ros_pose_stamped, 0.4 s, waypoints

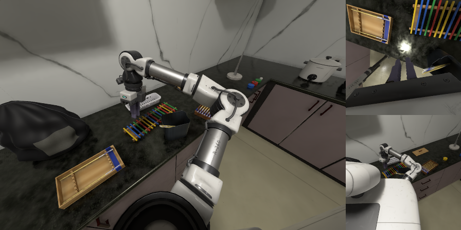R 669 54 1121, -15 15 -98, 81 -55 -21, 14. Base. Head -14 43. Camera 251 -20 1477, 71 -17 -68, -24 -97 0
pose: {position: {x: 0.6690, y: 0.0536, z: 1.1208}, orientation: {x: -0.879, y: -0.465, z: 0.030, w: 0.102}}
gripper: {position: 0.0140}
base: {forward: 0.0000, left: 0.0000, turn_left: 0.000}
head: {pan: -0.239, tilt: 0.749}

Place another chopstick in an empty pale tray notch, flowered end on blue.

pose: {position: {x: 0.6773, y: -0.0139, z: 1.1316}, orientation: {x: -0.658, y: -0.748, z: 0.047, w: 0.070}}
base: {forward: 0.0000, left: -0.0002, turn_left: 0.000}
